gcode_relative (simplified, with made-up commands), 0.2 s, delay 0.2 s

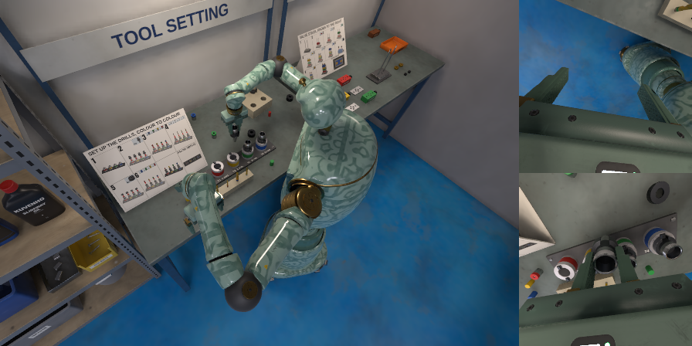R 449 -124 167, 1 -1 -100, -60 -80 0, 32. L 353 353 242, -1 0 -100, -42 -91 0, 110. Base. Camera 120 653 1069, 13 -54 -83, -94 -33 7

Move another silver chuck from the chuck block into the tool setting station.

T1 G91 G1 X-5.9 Y21.0 Z-8.9 A-0.4 B0.0 C3.4 S21.5
